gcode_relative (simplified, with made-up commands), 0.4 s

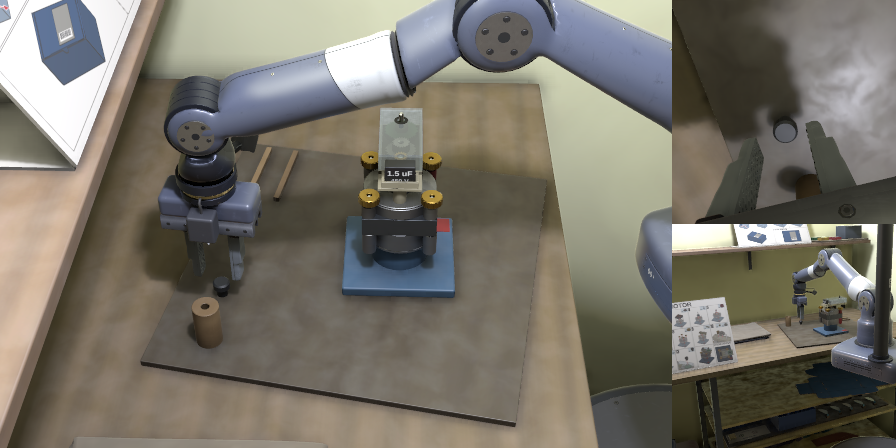R 674 -208 56, 0 0 -100, -88 48 0, 37. Camera 823 742 942, -23 -72 -65, -95 32 -2

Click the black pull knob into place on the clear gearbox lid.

G91 G1 X-0.9 Y0.7 Z-11.6
